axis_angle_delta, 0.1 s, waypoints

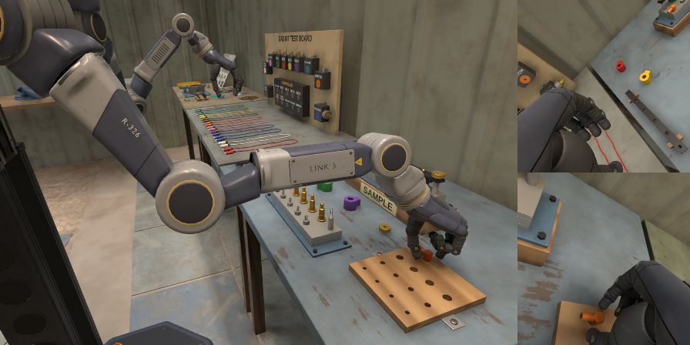R 640 -341 32, 0 0 -100, 93 -38 0, 14, tips 15 26 125, 15 67 125, 7 43 74, -10 40 66, -21 39 59. L 439 346 251, 0 0 -100, -98 18 0, 39, tips 15 -20 124, 21 -75 125, 4 -74 125, -12 -75 122, -27 -77 109. Base. Camera 204 -688 425, 28 87 -41, 94 -33 -5

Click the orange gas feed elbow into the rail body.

right position: 0.0 0.0 0.0; gripper: 0.6; thumb: 0.0 0.6 0.0; index: 0.0 -0.4 0.0; middle: 0.0 0.0 -0.1; ring: 0.0 0.0 0.0; little: 0.1 0.0 -0.1
left position: -0.1 0.0 0.0; rotation: -0.42 0.19 0.89 0.7; thumb: 0.0 0.0 0.0; index: 0.0 0.0 0.0; middle: 0.0 0.0 0.0; little: 0.0 0.0 0.0
base: 0.0 0.0 0.0
